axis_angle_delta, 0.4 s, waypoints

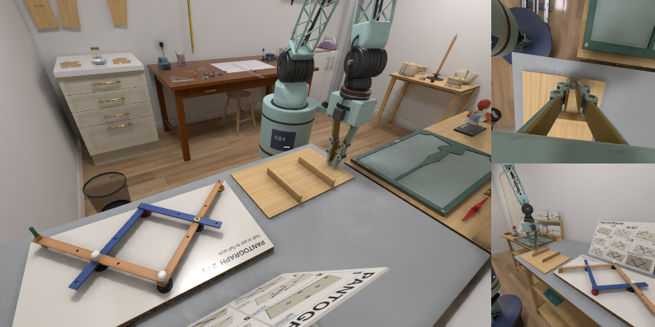R 437 220 43, 0 0 -100, 69 73 0, 14. Base. Camera 1213 64 512, -79 -19 -58, -26 97 3

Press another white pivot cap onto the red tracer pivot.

position: 1.7 -2.1 5.9; gripper: 0.0
base: 0.0 0.0 0.0
